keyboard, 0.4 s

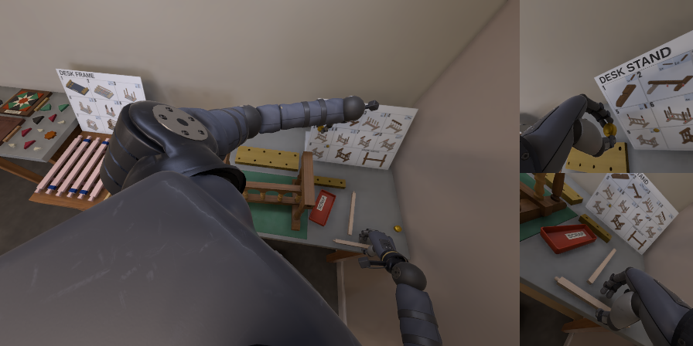R 398 766 109, 0 100 2, 18 -2 98, 27, tips 15 26 124, 23 68 125, 6 68 125, -10 40 66, -21 39 60. L 252 586 537, -1 100 2, 25 2 -97, 19, tips 13 -28 125, 24 -61 125, 6 -62 126, -10 -43 55, -22 -42 50. Base. Head 54 61. Camera 801, 0 88 48, 100 0 0

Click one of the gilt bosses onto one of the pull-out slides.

R> f21 e1 L> x15 middle 0 2 -1
